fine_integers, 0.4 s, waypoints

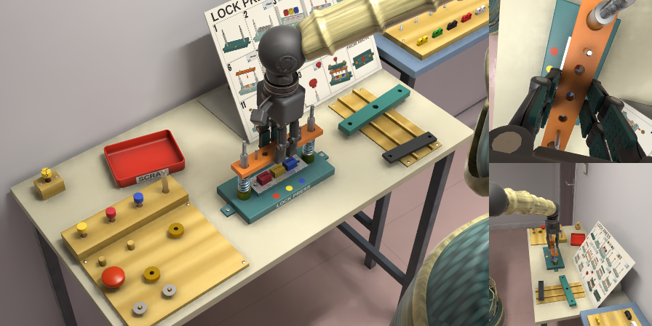R 693 -179 113, 1 0 -100, 100 0 1, 36. Base. Camera -97 509 1117, 56 -43 -71, -61 -79 0
69323,-17915,11350,22111,22193,41,3565,0,0,0

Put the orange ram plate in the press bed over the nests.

69329,-17953,11320,22106,22195,48,5062,6,0,-2
